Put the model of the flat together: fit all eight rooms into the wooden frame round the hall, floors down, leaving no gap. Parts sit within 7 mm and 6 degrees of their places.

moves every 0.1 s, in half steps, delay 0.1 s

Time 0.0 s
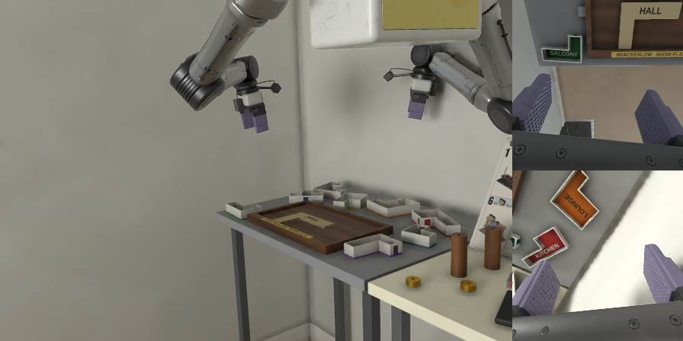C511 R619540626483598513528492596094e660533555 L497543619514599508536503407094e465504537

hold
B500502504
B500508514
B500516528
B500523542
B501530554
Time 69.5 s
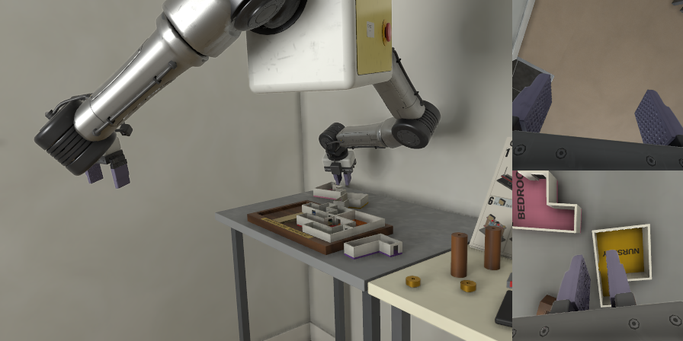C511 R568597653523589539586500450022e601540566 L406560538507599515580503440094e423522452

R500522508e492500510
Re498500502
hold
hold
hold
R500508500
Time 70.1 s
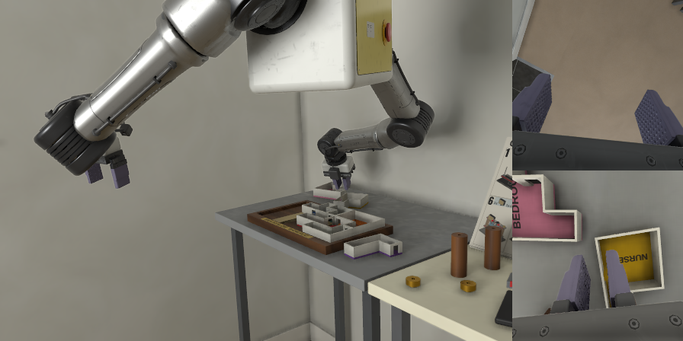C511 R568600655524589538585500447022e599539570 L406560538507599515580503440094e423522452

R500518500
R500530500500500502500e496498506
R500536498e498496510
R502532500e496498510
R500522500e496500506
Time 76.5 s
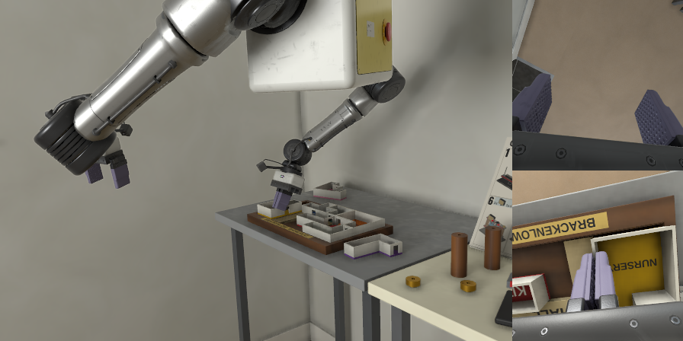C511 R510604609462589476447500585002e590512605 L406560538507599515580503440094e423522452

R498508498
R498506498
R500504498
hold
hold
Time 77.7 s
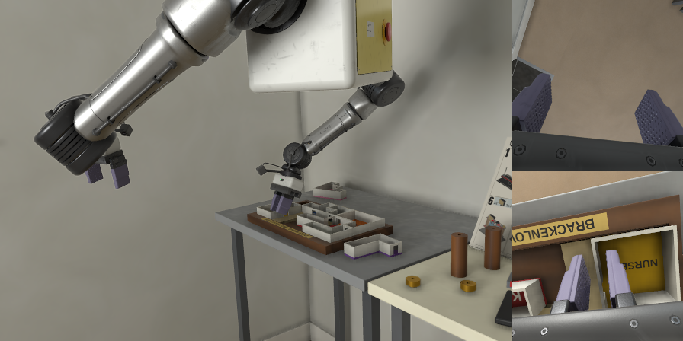C511 R510607609462589476447500585022e589514604 L406560538507599515580503440094e423522452

R500488500
R502474502
R504458506
R512450522500506500500
R524450546498516502500
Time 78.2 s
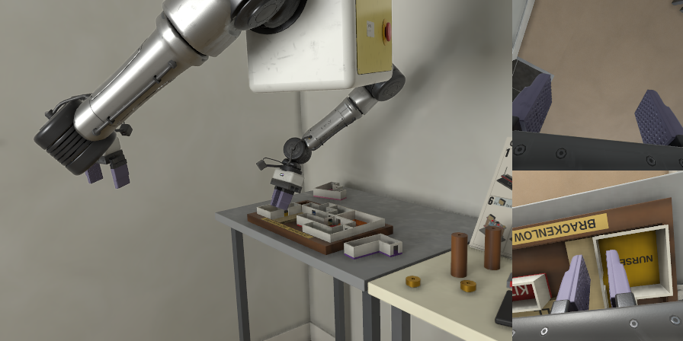C511 R510601609462589476447500585022e590509607 L406560538507599515580503440094e423522452

R538456568498528504500
R546468582498540504500
R548482590498548506500
R550490594498552506500
R552496594500556506500
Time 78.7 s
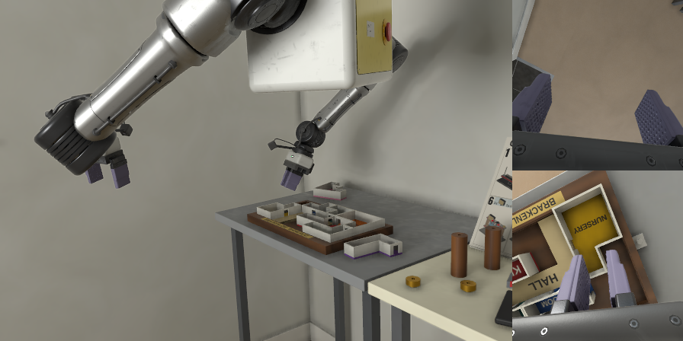C511 R520591628453588487474500597022e594492611 L406560538507599515580503440094e423522452

R552498596500560508500e522504486
R552500594502560508500e524512482
R554500594502560508500e514510488
R554500596502558506500e504510494
R554504596504554506500e498514496
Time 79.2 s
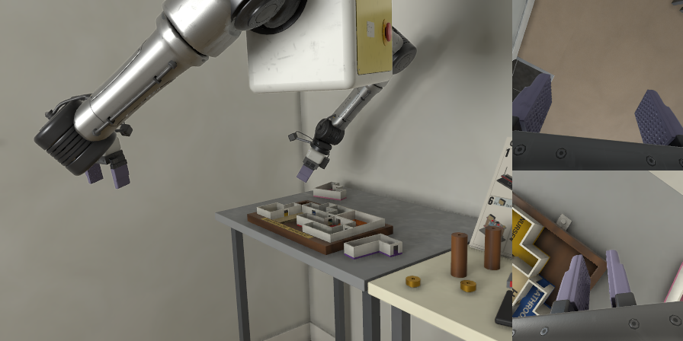C511 R534591653448584515528500596022e599492608 L406560538507599515580503440094e423522452

R554512590504548506500e492526498
R550518584504542504500e488540496
R540526570504532502500
R528536548502518500500
R516536526500508500500
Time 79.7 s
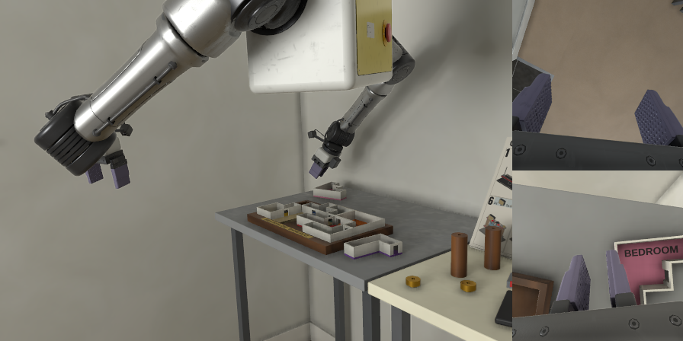C511 R548594677455581538564500576022e597501607 L406560538507599515580503440094e423522452

R506530510
R502518504
hold
hold
hold
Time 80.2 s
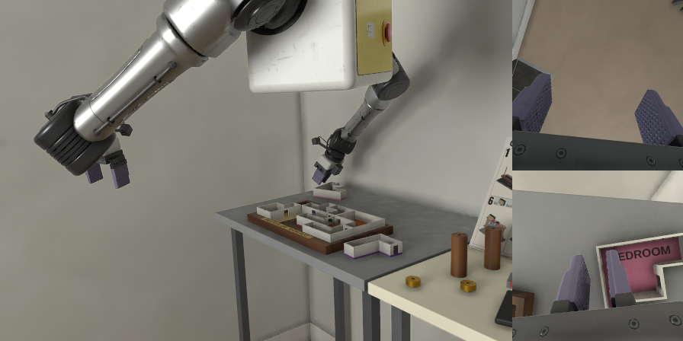C511 R550600681456581539567500574022e593510604 L406560538507599515580503440094e423522452

R498508498
R498518500
R498530500
R498536500
R498532498
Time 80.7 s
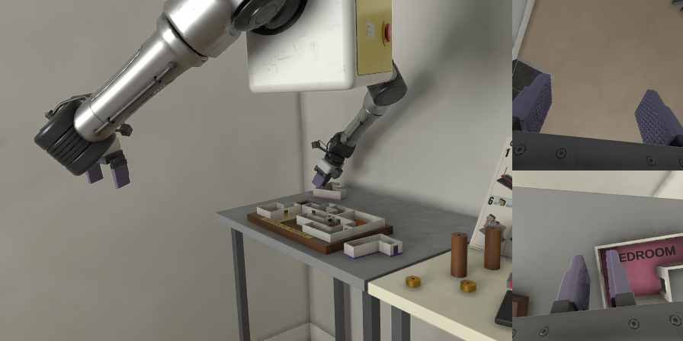C511 R550603681456581539567500574022e591514603 L406560538507599515580503440094e423522452

R500522498
R500512500
hold
hold
hold
R500498502500502500478
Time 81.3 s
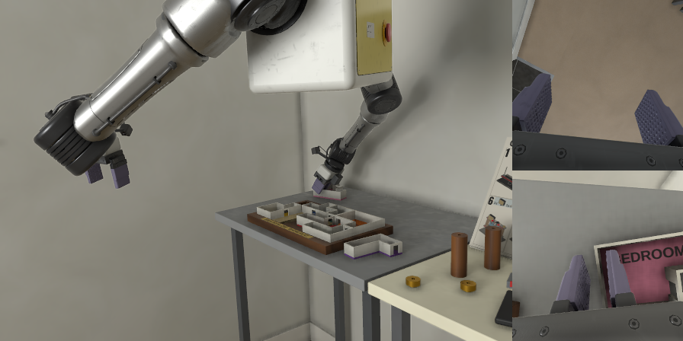C511 R549609680456581539567500574022e588520601 L406560538507599515580503440094e423522452

hold
R500500500
hold
hold
hold
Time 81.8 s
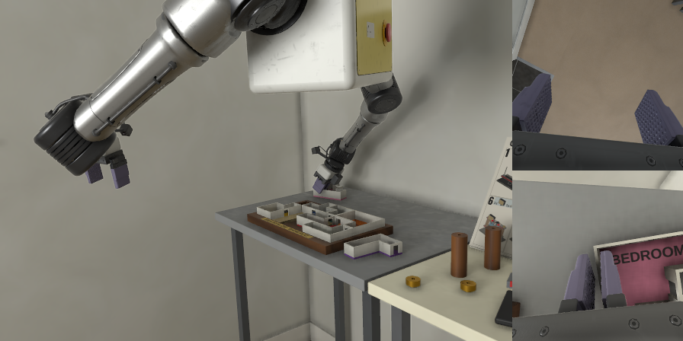C511 R549609680457581540568500574007e588519602 L406560538507599515580503440094e423522452

hold
hold
R500494500
R500486500
R500470500
R498450498502502500500
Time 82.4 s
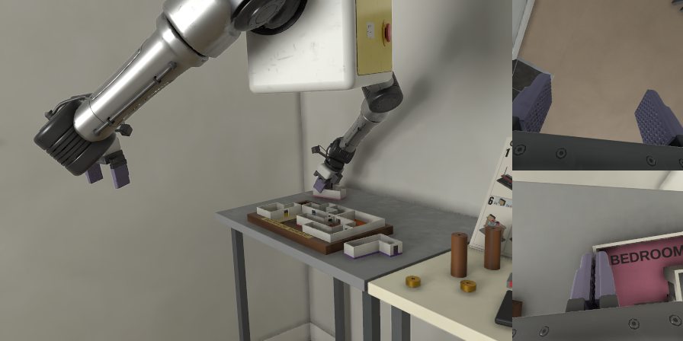C511 R549608680457581540568500574002e589518602 L406560538507599514580503440094e423522452

R496450494502504500500
R494468492500508498500
R492486490498510500500
R492490492500510500500
R494490492500510500500
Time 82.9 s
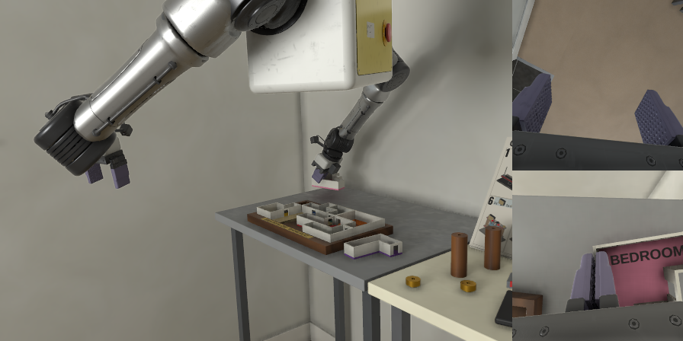C511 R548598679459581542572500570002e593503608 L406560538507599515580503440094e423522452

R494488494500510500500
R486492490498508500500
R486492490498508500500
R500486496500510500500
R506484498502510498500
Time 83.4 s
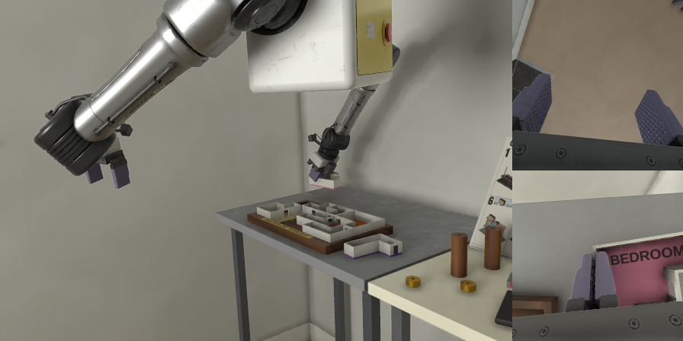C511 R545596676462581545578501563002e588492615 L406560538507599514580503440094e423522452

R504490492500510498500
R500490492500514498500
R498492488500520498500
R494490486500526498500
R492492482500528500500
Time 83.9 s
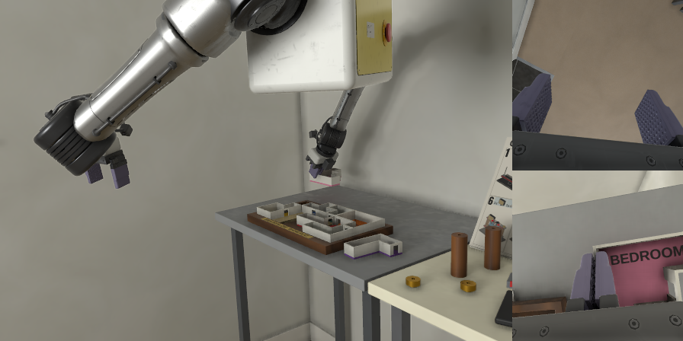C511 R545593674469581550585500552002e584485618 L406560538507599515580503440094e423522452

R492492482500530500500
R490492480500540500500
R486490472500554500500
R484492464500562500500
R482494462500566498500
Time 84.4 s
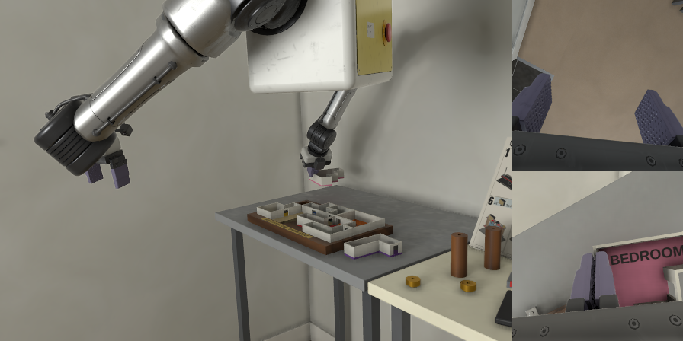C511 R542590669489581558598500519002e583483618 L406560538507599515580503440094e423522452

R482494464500566498500
R482496464500566500500
R482498462500566500500
R480498460500566500500
R480500458500566500500e462530504
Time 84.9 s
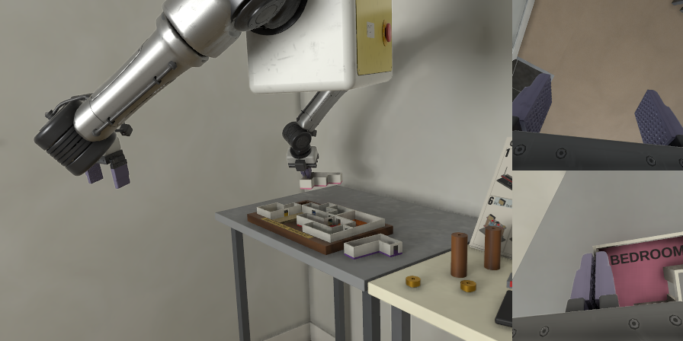C511 R538589658524581554591500459002e578490619 L406560538507599514580503440094e423522452

R478504456500564500500
R476510456500556498500
R478518460500544498500
R484520472500528500500
R492520486
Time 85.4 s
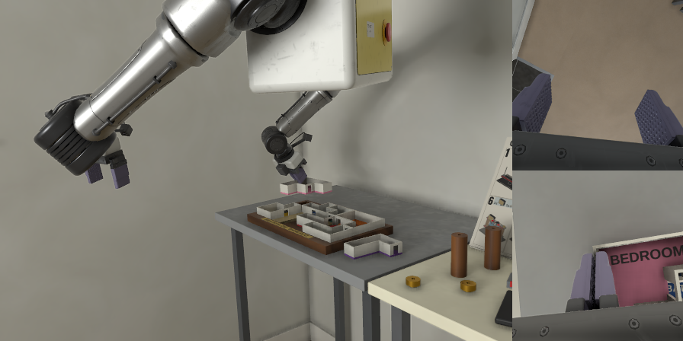C511 R532591647549581533557500418002e568499619 L406560538507599514580503440094e423522452

R498516496
R500508500498500500500
R500500500
hold
hold
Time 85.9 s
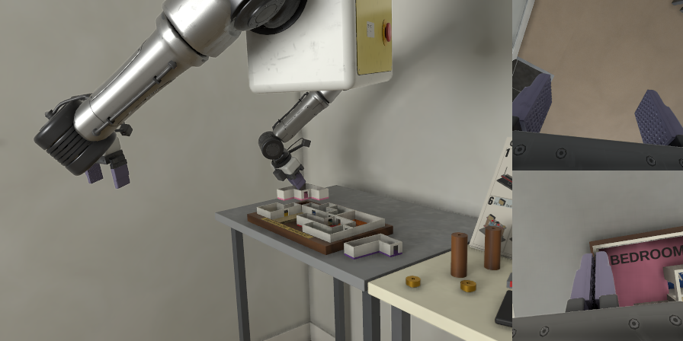C511 R531595645550581530552499415002e566501619 L406560538507599515580503440094e423522452

R498504500
R498512500502500502500
R500518500
R502522500
R500524498
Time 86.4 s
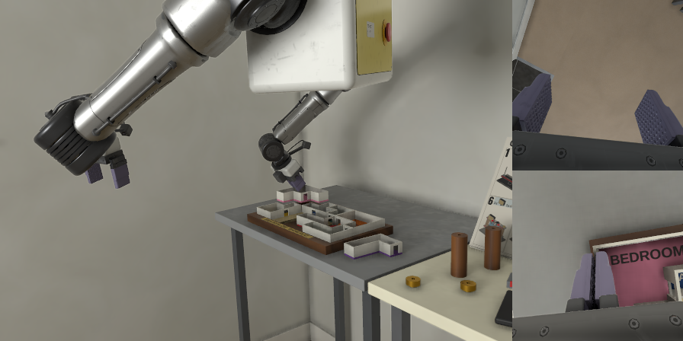C511 R531596645550581531552501415002e566503618 L406560538507599515580503440094e423522452

R498526492
R498524494
R500520500
R500514502
R500512500
